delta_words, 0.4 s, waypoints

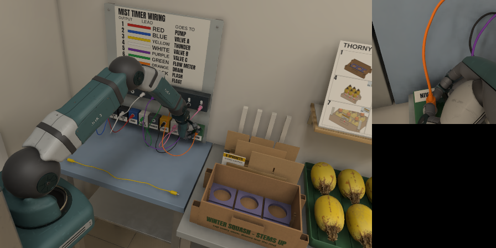R 112 696 1067, 76 41 51, -52 85 10, 3, tips 20 34 107, 18 57 108, 7 45 62. Camera 779, 4 52 85, 100 -9 0

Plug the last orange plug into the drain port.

R right 1 up 2 away 1 close 3t500520489i504483489m500499501
